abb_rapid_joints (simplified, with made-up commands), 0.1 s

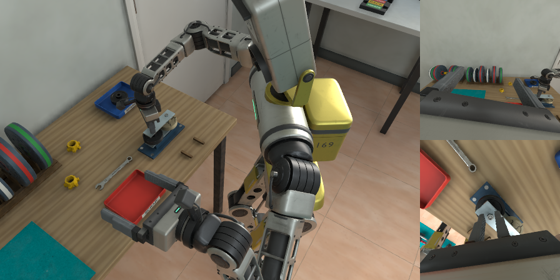R joints 74 48 -85 102 -102 85 31, 440 -207 108, 0 0 -100, 39 -92 0, 22. L joints 23 50 38 131 -91 75 -12, 393 307 499, 84 -53 -7, -53 -81 -24, 110. Torso joints 447. Base. Camera 257 646 1069, -2 -63 -77, -100 4 0
T_ROB_R: MoveAbsJ [74.5,47.7,-85.5,101.9,-101.6,85.5,31.2], v10, fine, tool0;
T_ROB_R: g_MoveTo 22.0;
T_ROB_L: MoveAbsJ [23.2,50.4,37.8,130.6,-90.6,75.5,-11.7], v10, fine, tool0;
T_ROB_L: g_MoveTo 110.0;
Set_torso [446.9];
Set_base [0.0,0.0,0.0];

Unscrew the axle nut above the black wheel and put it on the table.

T_ROB_R: MoveAbsJ [73.0,47.6,-83.5,101.9,-102.3,86.4,57.4], v80, fine, tool0;
Set_base [-0.1,0.0,0.0];
